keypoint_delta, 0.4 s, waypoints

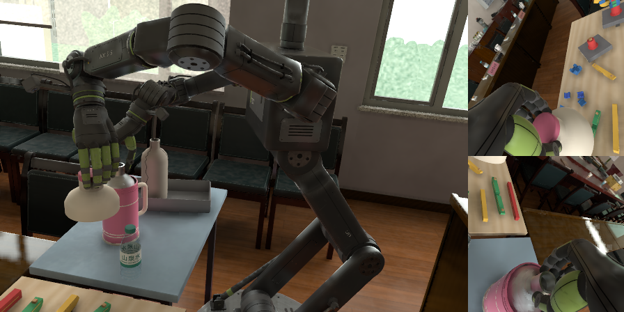R -282 449 1006, 0 100 0, -81 0 -58, 28, tips 15 25 124, 21 68 125, 4 68 125, -13 62 122, -28 64 109. L -263 347 722, 0 100 0, -43 0 90, 39, tips 15 -18 124, 21 -72 125, 4 -73 126, -12 -66 122, -27 -68 109. Base. Camera 670, 3 36 93, 100 -8 0

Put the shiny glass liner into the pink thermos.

R500501500519500514481500487t500488500i500513500m500512500r500518500l500515500 L499500500508500486494500514t501486498i499508498m501506498r500500500l500500500
